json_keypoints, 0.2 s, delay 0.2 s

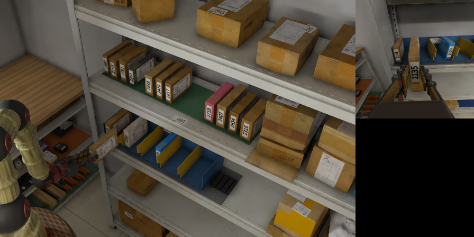R 554 249 137, 94 1 -34, 1 -100 1, 27. Base. Camera -233 -797 1483, 61 43 -67, 58 -81 0
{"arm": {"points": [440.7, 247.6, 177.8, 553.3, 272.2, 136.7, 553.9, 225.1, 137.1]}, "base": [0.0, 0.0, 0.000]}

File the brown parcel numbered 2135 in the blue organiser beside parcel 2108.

{"arm": {"points": [458.9, 305.7, 130.8, 571.2, 317.9, 89.3, 571.6, 297.9, 89.3]}, "base": [-0.1, 0.0, 0.000]}
